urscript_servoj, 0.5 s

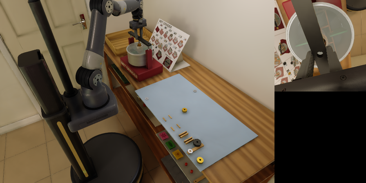R joints -32 38 61 0 81 -61, 508 280 272, 0 0 -100, -100 -6 0, 28. Torso joints 515. Base. Camera -44 -858 841, 31 70 -65, 89 -46 -7
servoj([-0.5570, 0.6596, 1.0609, 0.0011, 1.4221, -1.0707])
rq_move(191)
set_torso([0.515])
set_base([0.000, 0.000, 0.0000])

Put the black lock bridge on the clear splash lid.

servoj([-0.5572, 0.6827, 1.1145, 0.0010, 1.3440, -1.0706])
rq_move(254)
set_base([0.000, 0.000, 0.0001])
